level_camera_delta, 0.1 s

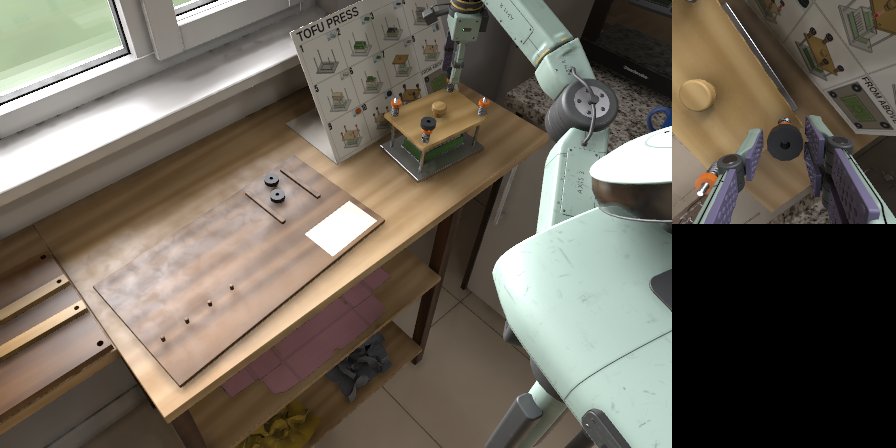R 266 704 1055, 0 100 0, 1 0 100, 38. Base. Camera 864, 0 76 65, 100 -1 0

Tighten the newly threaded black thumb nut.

R500500500500449500500 B500500500
